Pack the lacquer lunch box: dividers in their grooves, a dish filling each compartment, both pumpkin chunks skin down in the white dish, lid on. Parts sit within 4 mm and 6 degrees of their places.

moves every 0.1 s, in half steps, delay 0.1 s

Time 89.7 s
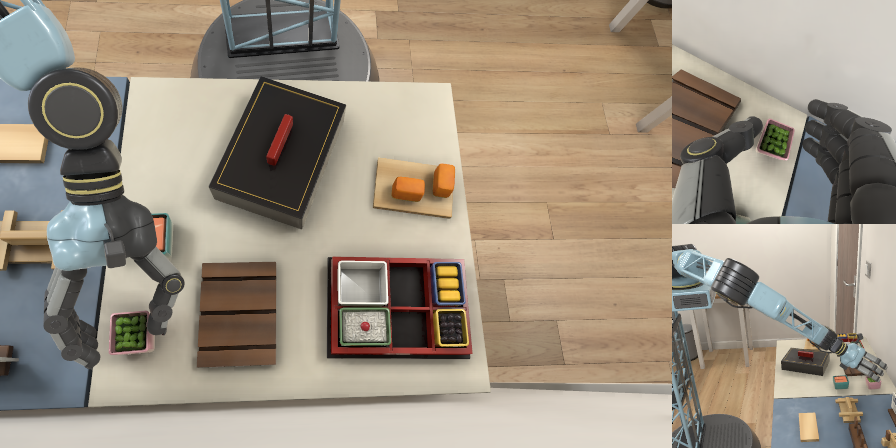C571 R443656265505562421411468469058t500458676i530540678m500540678r470540678e389541392

R500532500
R500528500t500502500i500498500m500498500r500498500
R500518500t500505500i500495500m500495500r500495500
R500510500t500509500i500491500m500492500r500491500
Rt500510500i500494500m500490500r500490500
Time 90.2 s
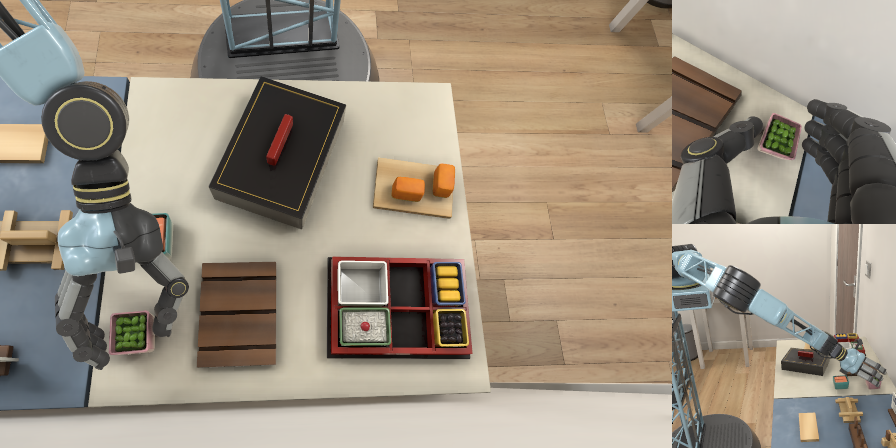C571 R443662264505562421411467468053t500461676i530537678m500537678r470537678e389546392

Rt500503500i500498500m500498500r500498500
Rt500502499i500499500m500499500r500500499
Rt500504499i500497499m500499499r500498499
Ri500497500m500498500
hold
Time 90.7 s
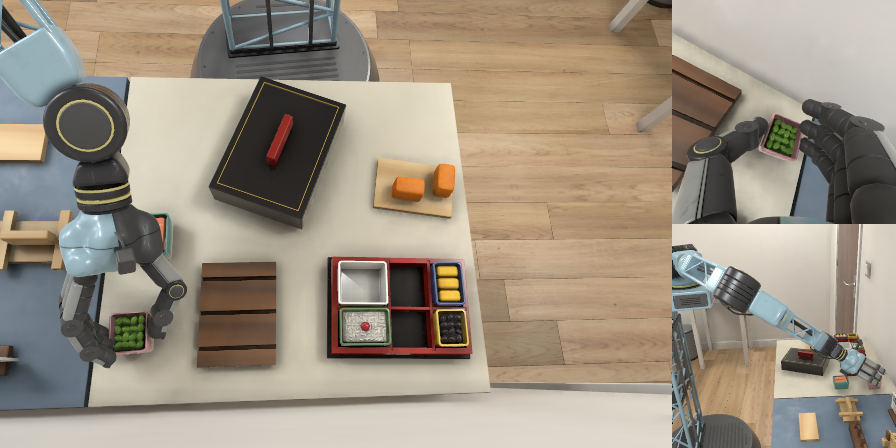C571 R443662264505562421411467468041t500467676i530531678m500531678r470532678e389546392

hold
Rr500497500
R500496500m500499500r500496500
R500488500
R502474500
R514456501498494500500
R532442502500486500500
